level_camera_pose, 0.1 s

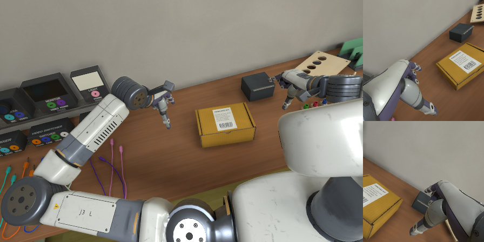R 272 538 591, -29 89 35, -27 -42 86, 70, tips 15 -12 123, 15 102 125, 6 43 74, -10 40 66, -21 39 60. L -113 527 529, 25 97 -3, -9 0 -100, 73, tips 15 13 122, 15 -106 123, 7 -44 74, -9 -41 65, -21 -39 59. Base. Camera 736, -10 73 67, 99 14 0
R568635398471589535473458586070t500500500i500500500m500500500r500500500l500500500 L472632382525597497491500400073t500500500i500500500m500500500r500500500l500500500 B500500500

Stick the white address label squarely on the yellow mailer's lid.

done
